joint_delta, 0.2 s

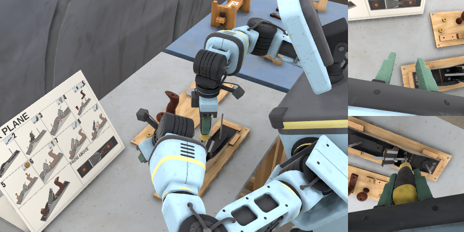R joints 127 -6 -80 86 -80 99 -119, 395 118 195, 1 2 -100, -55 84 1, 29. L joints 148 75 -109 131 -98 65 39, 473 290 181, 53 -20 -82, -34 -94 1, 38. Torso joints 407. Base. Camera -51 990 1025, 42 -65 -63, -84 -54 0

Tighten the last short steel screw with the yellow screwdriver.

R497502497504497497501471 B500500500
